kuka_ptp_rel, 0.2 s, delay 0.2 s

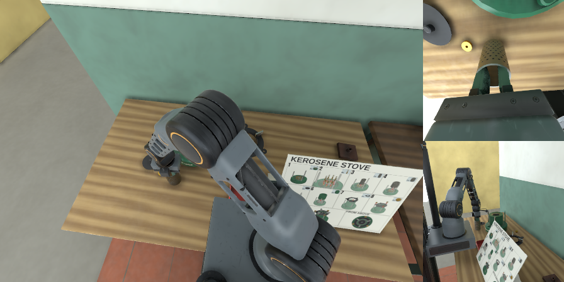R joints -60 45 105 0 30 55, 279 386 103, 0 -1 -100, 9 -100 1, 19. Torso joints 587. Base. Head 9 58. Camera 8 179 820, 52 8 -85, 16 -99 0

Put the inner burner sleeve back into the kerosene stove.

PTP_REL {A1 1.43, A2 -5.25, A3 -0.35, A4 0.02, A5 5.58, A6 -1.46}
GRIP(23.1)
